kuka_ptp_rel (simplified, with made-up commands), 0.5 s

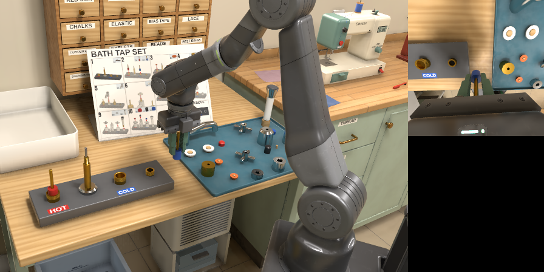R joints 16 33 93 0 54 23, 480 -188 115, 0 0 -100, -62 -78 0, 23. Torso joints 426. Camera 158 769 760, 22 -83 -51, -95 -30 9

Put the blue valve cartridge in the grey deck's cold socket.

PTP_REL {A1 -10.67, A2 6.37, A3 -11.15, A4 -0.02, A5 4.84, A6 12.38}
GRIP(0.4)
